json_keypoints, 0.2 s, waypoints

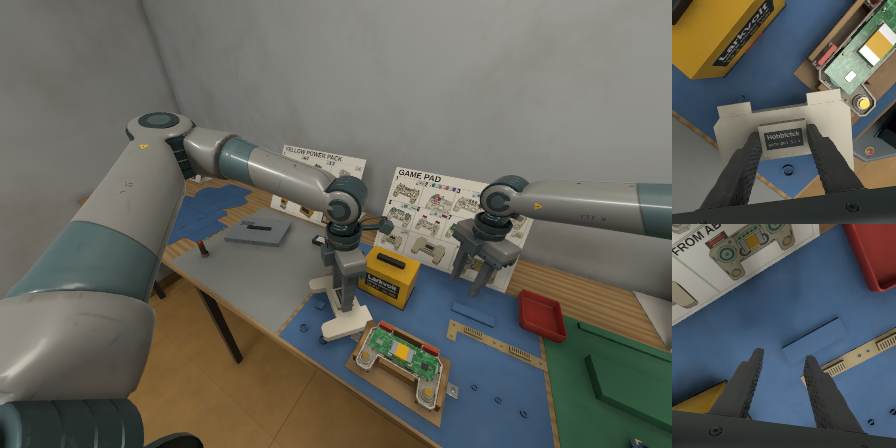R 636 -128 82, 0 0 -100, -74 -68 0, 49. L 467 152 101, 0 1 -100, -77 -64 -1, 55. Base. Camera 138 34 545, 77 31 -56, 38 -93 0
{"right": {"points": [635.8, -128.1, 201.6, 661.3, -104.9, 81.5, 610.3, -151.9, 81.7]}, "left": {"points": [466.9, 151.0, 220.7, 438.4, 128.1, 100.5, 495.6, 176.0, 101.0]}, "base": [0.0, 0.0, 0.000]}

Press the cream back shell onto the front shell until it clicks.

{"right": {"points": [635.8, -128.5, 201.5, 661.3, -105.2, 81.5, 610.3, -152.2, 81.6]}, "left": {"points": [446.9, 86.5, 220.9, 427.2, 57.1, 100.8, 467.2, 116.2, 100.9]}}
